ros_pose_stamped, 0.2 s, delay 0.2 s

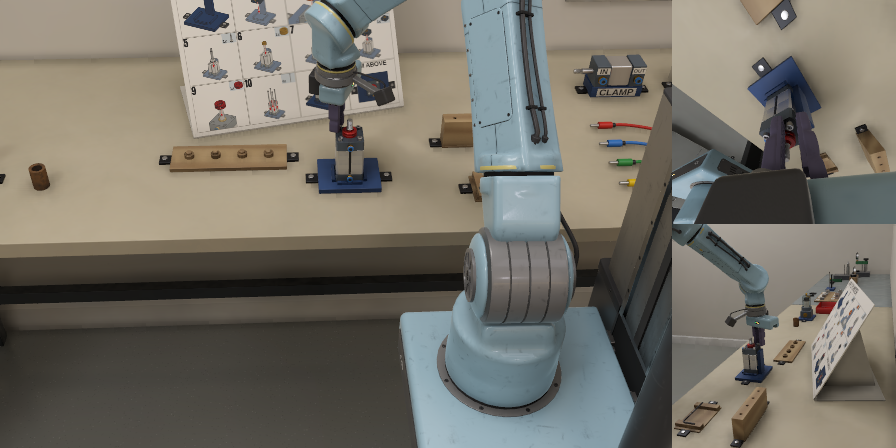R 260 -465 109, 0 0 -100, -37 -93 0, 13. Camera 323 706 901, -4 -75 -66, -100 5 1
pose: {position: {x: 0.2602, y: -0.4654, z: 0.1094}, orientation: {x: 0.982, y: -0.188, z: 0.001, w: 0.000}}
gripper: {position: 0.0129}

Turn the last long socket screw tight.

pose: {position: {x: 0.2597, y: -0.4686, z: 0.1093}, orientation: {x: 0.921, y: -0.389, z: 0.001, w: 0.000}}
gripper: {position: 0.0000}
